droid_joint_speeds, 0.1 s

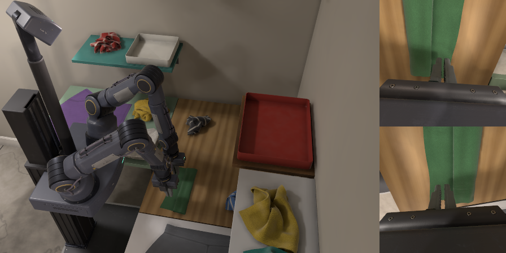R joints -24 63 1 109 -68 23 2, 405 -13 798, 12 1 -99, 99 -5 12, 7. L joints -25 59 -21 115 -19 5 -61, 413 116 798, 12 -2 -99, -99 6 -12, 5. Torso joints 569. Base. Camera 681 -927 2154, -13 70 -70, 99 16 -2

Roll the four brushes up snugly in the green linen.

[0.01, 0.01, 0.00, -0.02, 0.01, 0.00, -0.01, 0.94, -0.03, 0.02, -0.01, -0.02, 0.01, 0.02, 0.02, 0.93, 0.000, 0.000, 0.000, 0.00]
